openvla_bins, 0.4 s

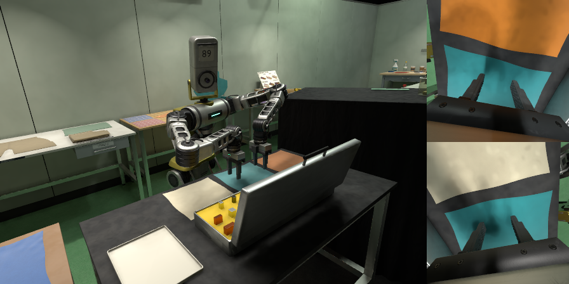R 99 153 1185, 5 95 31, -56 -23 79, 55. L 238 116 1274, 6 95 31, 57 23 -79, 57. Base. Camera 557, -6 -95 -31

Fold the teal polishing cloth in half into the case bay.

129 146 134 128 128 128 128 130 145 133 127 130 129 132 128 128 128
